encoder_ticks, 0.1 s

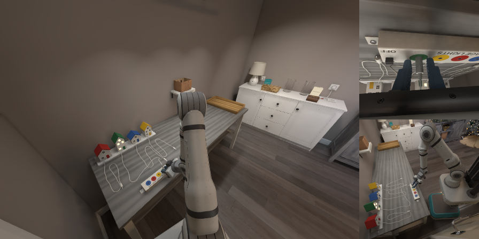R joints 22 39 142 -56 -46 -1, 481 -31 830, 59 40 -70, -56 83 0, 24. Torso joints 500. Base. Camera 2 108 1551, 74 -39 -55, -47 -88 0
2302,2490,3663,1416,1528,2039,24,500,0,0,2048

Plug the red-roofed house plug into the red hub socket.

2300,2488,3664,1418,1532,2038,24,500,0,0,2048
